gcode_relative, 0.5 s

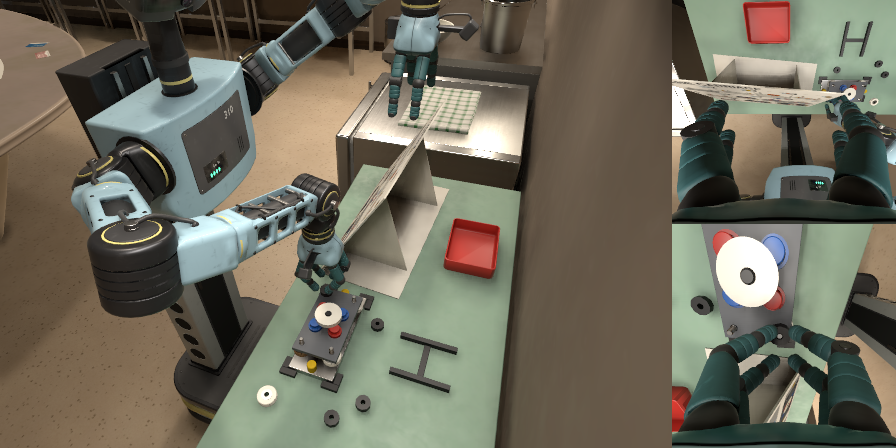R 381 -110 76, 0 3 -100, -100 -9 0, 10, tips 19 -14 131, 19 13 130, -19 12 130, -19 -12 130. L 491 88 402, 0 0 -100, 0 -100 0, 112, tips 19 66 131, 19 -66 131, -19 -66 131, -19 66 131. Base. Camera 637 -611 729, -30 68 -67, 93 37 -5

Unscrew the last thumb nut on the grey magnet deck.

T1 G91 G1 X3.1 Y-3.4 Z-0.8 A-0.9 B0.4 C-62.5 S0.0
T1 M100 (thumb) -0.4 9.5 -3.9
T1 M100 (index) 0.0 -15.0 -7.1
T1 M100 (middle) 0.0 -15.4 -7.1
T1 M100 (ring) 0.0 15.4 -7.1
